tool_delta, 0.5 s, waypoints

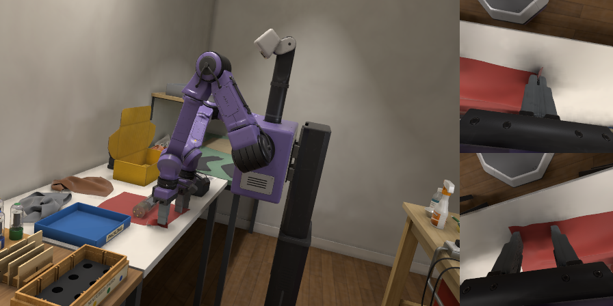R -98 536 1327, 0 100 0, -33 0 -94, 46. L -144 530 1168, 0 100 0, -26 0 -97, 2. Base. Camera 554, 4 22 98, 99 -17 0

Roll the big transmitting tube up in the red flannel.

R499500507500500500495 L500500500500500500501 B500500500
